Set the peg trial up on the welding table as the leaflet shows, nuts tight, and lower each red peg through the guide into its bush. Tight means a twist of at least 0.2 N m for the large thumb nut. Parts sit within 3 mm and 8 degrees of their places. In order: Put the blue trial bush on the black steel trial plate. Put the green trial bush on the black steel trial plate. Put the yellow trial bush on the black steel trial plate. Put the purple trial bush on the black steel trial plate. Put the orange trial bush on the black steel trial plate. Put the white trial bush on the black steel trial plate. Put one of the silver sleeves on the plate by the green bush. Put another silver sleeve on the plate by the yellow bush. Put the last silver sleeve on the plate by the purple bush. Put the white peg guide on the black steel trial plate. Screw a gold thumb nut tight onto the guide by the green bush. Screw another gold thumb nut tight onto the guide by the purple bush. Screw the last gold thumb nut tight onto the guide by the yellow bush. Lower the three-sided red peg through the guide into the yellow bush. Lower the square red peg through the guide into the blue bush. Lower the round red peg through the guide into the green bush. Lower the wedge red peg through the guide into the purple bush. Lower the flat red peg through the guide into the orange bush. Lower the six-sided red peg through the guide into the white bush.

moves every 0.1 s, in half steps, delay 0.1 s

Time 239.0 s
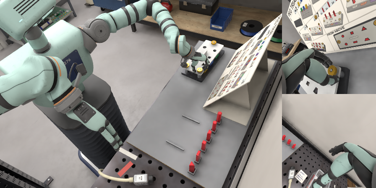C551 R454616313500600500576500435081t513490603i518589604m503589605e365583307 L535696433500600500402500480033t513484605i518438605m503438605e484641498

L513496513500498500500
L507496519502496499500
L510496520500494500500t500495499
L515496517500494500500t499493499
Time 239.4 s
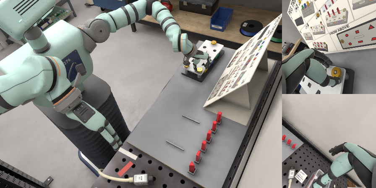C551 R454616313500600500576500435081t513490603i518589604m503589605e365583307 L538696436500600500402500478039t513489605i518438605m503438605e483641499

L518496509500494500500t500490499
L521498501500494500500t501488499
L518496491499494498500t504488499
L513496482499494498500t507490500
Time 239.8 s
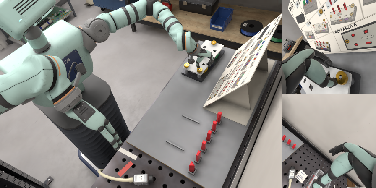C551 R454616313500600500576500435081t513490603i518589604m503589605e365583307 L542696438500600500404500474034t508485604i518438605m503438605e484641498

L504496478500494500500
L494496476500494500500t509498501
L487496480499494498500t507503501
L481496485501494497500t505507501
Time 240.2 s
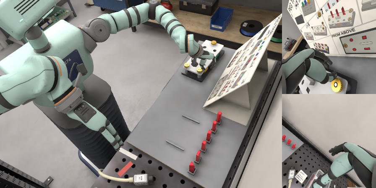C551 R455616313500600500576500435081t513490603i518589604m503589605e365583307 L543696434500600500405500470024t514474603i518438605m503438605e486645494

L477496494500494500500t502508501
L477498503500494500500t499508501
L478498509500494500500t497508501
L480498514500494500500t495508501
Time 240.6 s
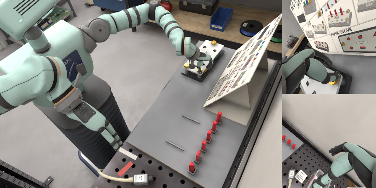C551 R454616313500600500576500435081t513490603i518589604m503589605e365583307 L539696433500600500406500465029t520480604i518438605m503438605e486645493

L488496520500494500500t493507501
L495496525500494500500t492503500
L503496523500496500500t491499500
L512496519500496500500t492496499
